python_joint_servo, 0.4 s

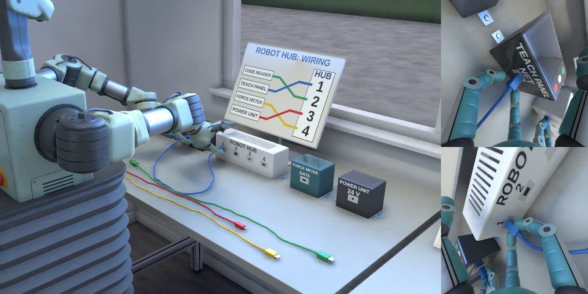R joints 86 -12 -113 49 -144 65 66, 719 102 49, 71 -1 -71, -71 1 -71, 70, tips 0 -102 134, 13 1 144, -14 1 144. L joints 91 40 -116 83 -146 42 62, 722 277 51, 72 -4 -69, 69 -2 72, 91, tips 0 107 132, 23 -13 147, -23 -13 147. Torso joints 367. Base. Camera -387 -1049 692, 65 67 -37, 72 -70 0
right.servo_j([1.503, -0.214, -1.977, 0.859, -2.517, 1.143, 1.160])
right.gripper.move(0.070)
right.move_thumb(0.000, -0.102, 0.134)
right.move_index(0.013, 0.001, 0.144)
right.move_middle(-0.014, 0.001, 0.144)
left.servo_j([1.592, 0.697, -2.031, 1.444, -2.550, 0.729, 1.087])
left.gripper.move(0.091)
left.move_thumb(0.000, 0.107, 0.132)
left.move_index(0.023, -0.013, 0.147)
left.move_middle(-0.023, -0.013, 0.147)
torso.move(0.367)
base.move(0.000, 0.000, 0.000)

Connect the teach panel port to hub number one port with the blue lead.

right.servo_j([1.502, -0.214, -1.978, 0.856, -2.517, 1.143, 1.159])
right.gripper.move(0.079)
right.move_thumb(0.000, -0.102, 0.136)
right.move_index(0.022, 0.006, 0.143)
right.move_middle(-0.022, 0.006, 0.143)
left.gripper.move(0.092)
left.move_thumb(0.000, 0.109, 0.130)
left.move_middle(-0.023, -0.014, 0.147)
